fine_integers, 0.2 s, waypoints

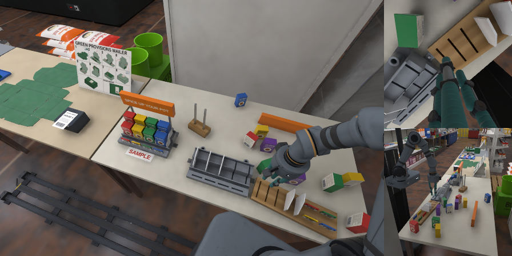R 381 63 123, 0 1 -100, 13 -99 -1, 28. Base. Camera 2 207 817, 50 31 -81, 52 -85 0
38127,6263,12339,-31244,-1960,-70,2787,0,0,0

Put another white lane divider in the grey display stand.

38411,1035,12239,-31385,-1557,-16,2791,-1,-2,0
